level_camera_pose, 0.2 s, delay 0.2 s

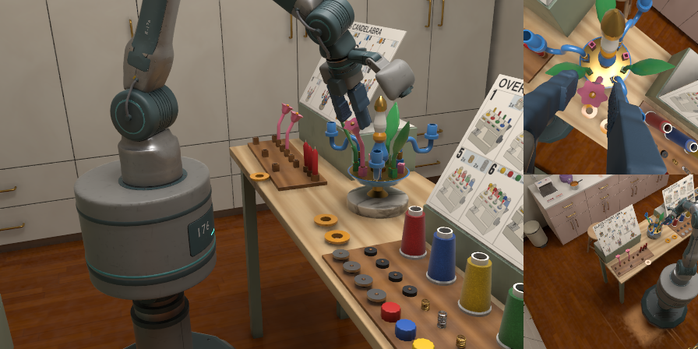R 210 331 1166, 33 91 27, 60 2 -80, 46. Base. Camera 1330, -2 36 93, 100 5 0
R552583541533591527560502420046 B500500500

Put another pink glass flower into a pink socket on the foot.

R548573556518593531584502446046
